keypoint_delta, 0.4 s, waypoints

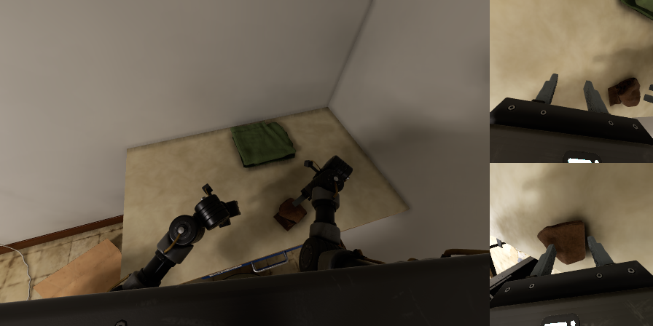R 226 757 349, -40 91 -11, 68 37 64, 61. L -62 719 278, 13 93 35, 95 -22 22, 51. Base. Head -5 55. Camera 1630, 0 82 57, 100 0 0

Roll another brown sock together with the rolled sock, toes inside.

R514526530474448455459491450 L500500500 B500500500 E497499
